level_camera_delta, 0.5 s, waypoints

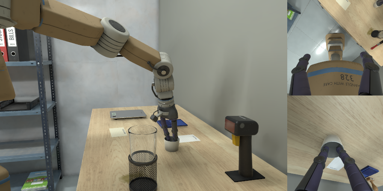R 105 321 821, 14 96 23, -67 -8 73, 19, tips 0 -25 157, 0 10 156. L -380 -116 820, 0 100 0, 83 0 -56, 126, tips 0 75 146, 0 -74 147. Camera 375, 0 18 98, 100 1 0

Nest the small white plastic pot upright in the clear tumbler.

R494499506500500500511t500489500i500500500 L500500500500500500500
